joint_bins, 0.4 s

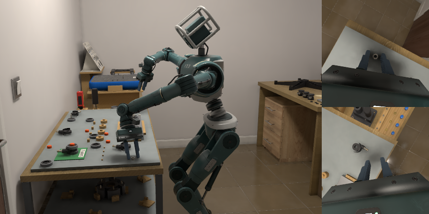R joints 124 69 -116 136 -100 96 114, 365 -317 174, 26 -32 -91, -76 -64 0, 30. L joints 101 63 -124 87 -107 85 132, 441 514 33, -13 48 -87, 97 26 0, 31. Torso joints 341. Base. Camera 448 1873 585, -9 -97 -24, -99 10 -2

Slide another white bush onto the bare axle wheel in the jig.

128 128 128 128 128 128 128 68 128 128 128 129 126 128 130 0 128 128 128 128
